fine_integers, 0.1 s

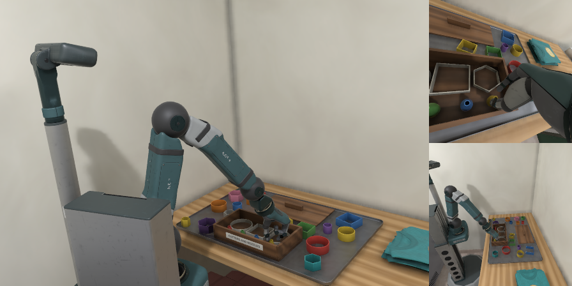R 400 -222 60, 7 25 -97, 56 -81 -17, 12, tips 15 28 125, 15 66 125, 6 44 68. Camera -779 -575 780, 87 40 -29, 39 -92 -8
40015,-22191,5999,-27917,-8383,-1998,1181,1486,2824,12453,1539,6571,12514,640,4440,6849

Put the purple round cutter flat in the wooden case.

42774,-24408,8281,-27969,-9209,-1703,1186,1502,2839,12456,1498,6600,12512,639,4440,7011
